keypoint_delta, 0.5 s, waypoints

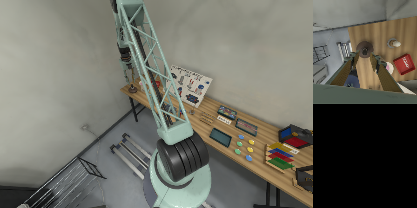R -270 674 918, 0 100 0, 81 0 59, 46. Camera 1586, 0 75 66, 100 0 0

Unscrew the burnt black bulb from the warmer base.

R498554502505499503496499496
